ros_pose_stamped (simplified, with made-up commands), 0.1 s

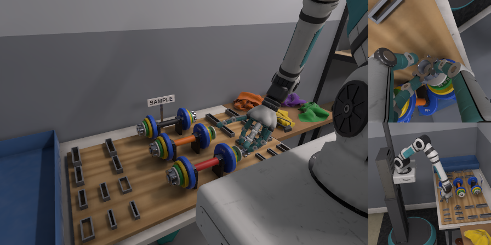R 439 -167 113, -1 52 -85, -1 85 52, 158, tips 0 -43 146, 22 -5 150, 69 95 129, -69 94 129, -21 -5 149. Base. Camera -9 324 561, 76 -41 -50, -46 -89 1
pose: {position: {x: 0.4390, y: -0.1666, z: 0.1133}, orientation: {x: 0.004, y: -0.962, z: -0.273, w: 0.002}}
gripper: {position: 0.1581}
thumb: {thumb_x: 0.0000, thumb_y: -0.0425, thumb_z: 0.1465}
index: {index_x: 0.0221, index_y: -0.0055, index_z: 0.1502}
middle: {middle_x: 0.0688, middle_y: 0.0946, middle_z: 0.1295}
ring: {ring_x: -0.0692, ring_y: 0.0945, ring_z: 0.1295}
little: {little_x: -0.0212, little_y: -0.0052, little_z: 0.1492}
base: {forward: 0.0000, left: 0.0000, turn_left: 0.000}

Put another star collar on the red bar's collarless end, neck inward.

pose: {position: {x: 0.4389, y: -0.1642, z: 0.1133}, orientation: {x: 0.005, y: -0.962, z: -0.273, w: 0.000}}
thumb: {thumb_x: 0.0000, thumb_y: -0.0423, thumb_z: 0.1469}
index: {index_x: 0.0097, index_y: -0.0039, index_z: 0.1452}
middle: {middle_x: 0.0686, middle_y: 0.0949, middle_z: 0.1291}
ring: {ring_x: -0.0693, ring_y: 0.0947, ring_z: 0.1293}
little: {little_x: -0.0087, little_y: -0.0038, little_z: 0.1441}
